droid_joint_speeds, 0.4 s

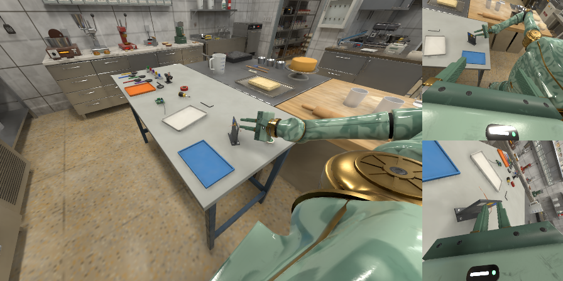R joints 85 111 -108 121 -58 -14 -100, 432 -504 112, 94 6 -32, 32 -39 86, 19. L joints 97 23 -35 82 -97 119 -67, 442 56 451, -26 -83 -50, -96 28 5, 110. Torso joints 310. Camera 139 -56 473, 56 -50 -67, -67 -75 0

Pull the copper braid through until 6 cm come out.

[-1.67, 0.17, 1.67, 0.19, 1.96, -0.06, -0.87, 0.83, 0.00, 0.00, 0.00, 0.00, 0.00, 0.00, 0.00, 0.00, 0.000]
